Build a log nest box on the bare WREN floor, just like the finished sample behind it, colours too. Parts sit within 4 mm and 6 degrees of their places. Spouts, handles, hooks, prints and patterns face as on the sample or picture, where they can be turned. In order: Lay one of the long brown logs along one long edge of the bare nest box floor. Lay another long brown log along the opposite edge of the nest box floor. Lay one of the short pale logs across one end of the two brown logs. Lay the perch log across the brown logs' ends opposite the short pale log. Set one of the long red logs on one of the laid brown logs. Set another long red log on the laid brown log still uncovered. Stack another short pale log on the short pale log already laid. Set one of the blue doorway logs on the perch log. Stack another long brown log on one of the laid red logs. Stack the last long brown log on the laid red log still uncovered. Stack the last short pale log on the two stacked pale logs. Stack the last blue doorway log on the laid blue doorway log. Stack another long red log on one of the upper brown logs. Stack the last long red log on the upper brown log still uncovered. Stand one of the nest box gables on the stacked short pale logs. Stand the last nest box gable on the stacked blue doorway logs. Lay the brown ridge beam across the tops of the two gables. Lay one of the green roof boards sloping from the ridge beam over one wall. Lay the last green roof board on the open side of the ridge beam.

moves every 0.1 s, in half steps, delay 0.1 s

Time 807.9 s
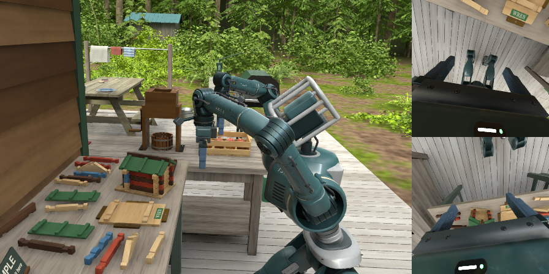C516 R519601617499600500502500400110e575567661 L500605530500600500497500600110e547565475

hold
R500496500 L500496500
R500486500e500486500 L500484500e500486500
R500470500e500470500 L500470500e500468500
R500458500e500460500 L500460500e500460500
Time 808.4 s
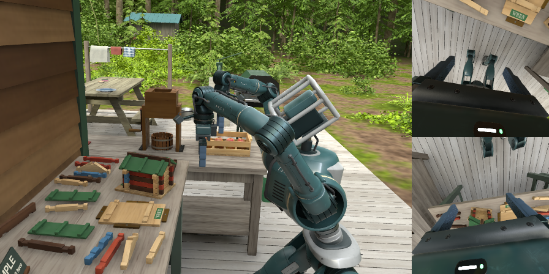C516 R519599617499600500502500400110e575566661 L500602530500600500497500600110e547564475

R500450500e499456496 L500450500e500458502
R500452500e499456496 L500450500e500458502
R500458500e500458500 L500458500e500458500
R500458500e500458500 L500460500e500458500
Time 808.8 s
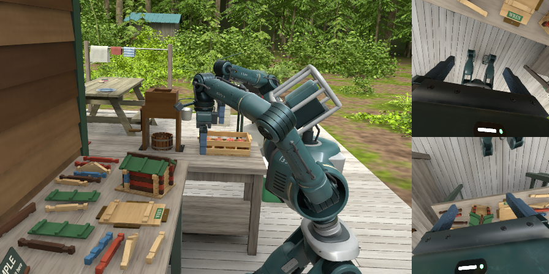C516 R519588617499600500502500400110e575557661 L500592530500600500497500600110e547554475

R500460500e500460500 L500460500e500458500
R500462500e500460500 L500462500e500460500
R500462500e500460500 L500462500e500460500
R500460500e500460500 L500460500e500460500
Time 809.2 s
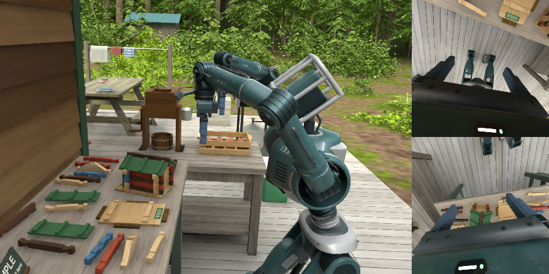C516 R519579617499600500502500400110e575548661 L500583530500600500497500600110e547545475

R500462500e500460500 L500460500e500460500
R500466500e500462502 L500464500e500462498
R500476500e499466506 L500476500e499464496
R500488500 L500490500
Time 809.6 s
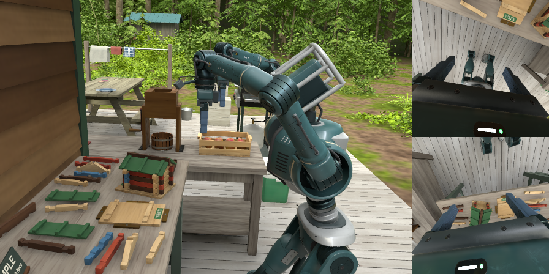C516 R519571617499600500502500400110e575539661 L500575530500600500497500600110e547536475

hold
hold
hold
hold
hold
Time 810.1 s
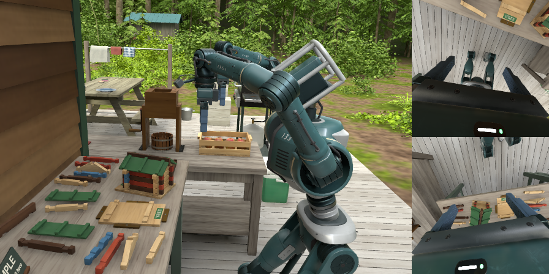C516 R519570617499600500502500400110e575537661 L500574530500600500497500600110e547534475

B503497504
B508492512
B514486521
B520481530
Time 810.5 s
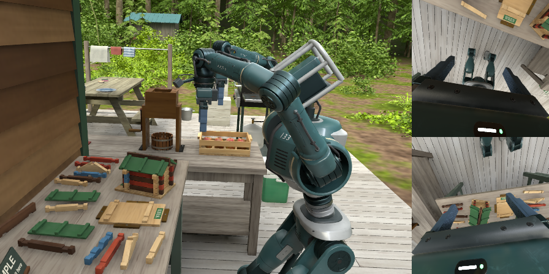C516 R515570617499600500505500400110e571537662 L499574530500600500494500600110e547534475

B525477537
B529473543
B533470547
B535468551
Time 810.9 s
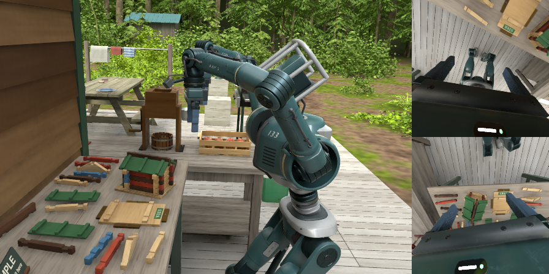C516 R496570617499600500517500401110e549537668 L490574528500600500482500598110e545534479

B536468552
B535468552
B534469551
B532470547
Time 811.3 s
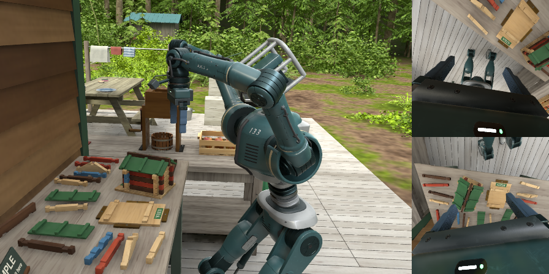C516 R470570612500600500532500405110e514537671 L479574523500600500467500594110e541534484

B529473542
B524477536
B519482529
B514487521
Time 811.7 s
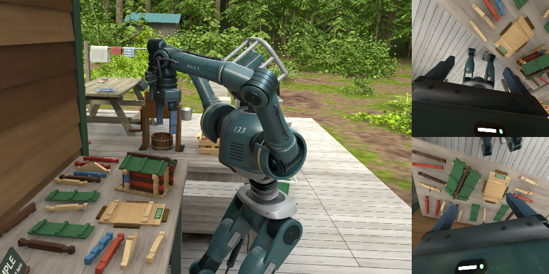C516 R451570606500600500544500410110e486537670 L470574519501600500455500589110e537534488

B508493512
hold
hold
hold
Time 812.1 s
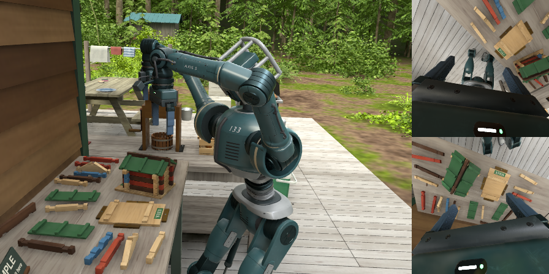C516 R447570604500600500547500412110e477537668 L469574518501600500452500588110e536534489

hold
hold
hold
hold
hold
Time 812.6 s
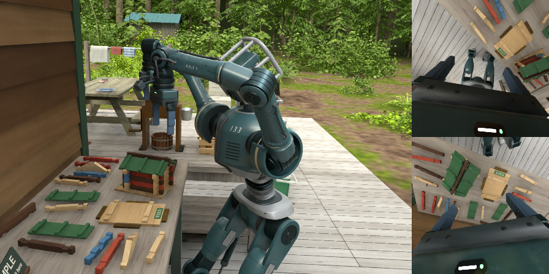C516 R447570604499600500547500412110e477537668 L469574518500600500452500588110e536534489

R498500502500502500500
R495502509502506502500
R492502517502512504500e513498506
R489502526503518506500e521496509
R486502532505522507500e524494511
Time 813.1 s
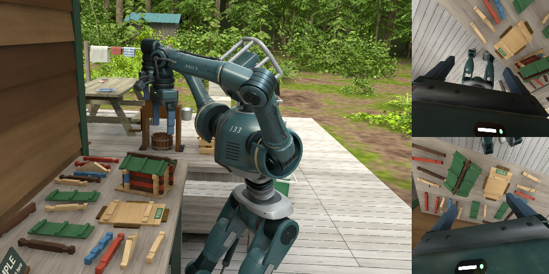C516 R446570606498600501542501409110e478536669 L469574518500600500452500588110e536534489

R483504541505528509500e526496515
R480504551506534511500e533496518
R481504559506538511500e539498519
R482506567507542511500e541500521
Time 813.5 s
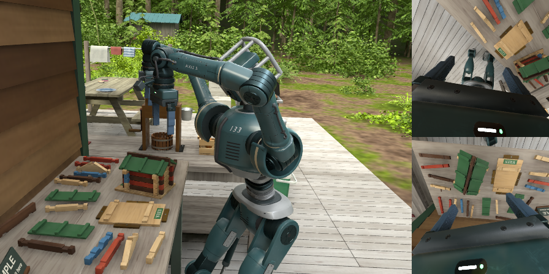C516 R442571615492600505522507403110e485536673 L469574518500600500452500588110e536534489

R486506576506544511500e546502524
R487508584504548514500e550506528
R492512592504550514500e552510530
R496514597502552512500e554514529
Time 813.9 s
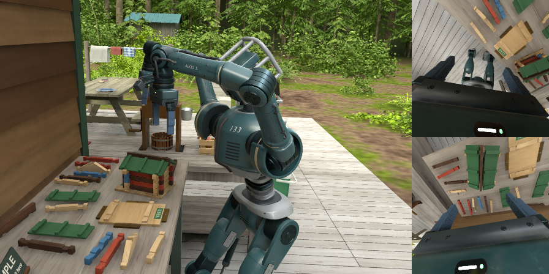C516 R439573632487598512487511401110e495537678 L469574518500600500452500588110e536534489

R503518600502554512500e556518529
R509524602499556510500e556524529
R515532603497556508500e556528531
R521540600495554507500
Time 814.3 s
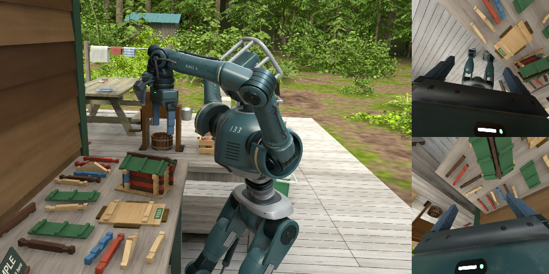C516 R440578653485597518448508415110e507541685 L469574518500600500452500588110e536534489

R528546593495552507500
R531552587495552505500e552542526
R534560578492550503500e548546526
R535566568490546501500e544550525
